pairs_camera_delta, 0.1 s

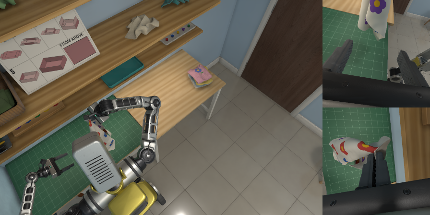R -396 62 1166, -59 33 74, -62 -77 -15, 2. L -580 328 1277, 71 -34 61, 65 65 -40, 77. Base. Camera 2303, -3 -50 -86

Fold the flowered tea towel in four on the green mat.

R: position x=+0 y=+0 z=+0 rotation rx=+0.0 ry=+0.0 rz=+0.0 grip=-2 | base forward=+0 left=+0 turn_left=+0.0
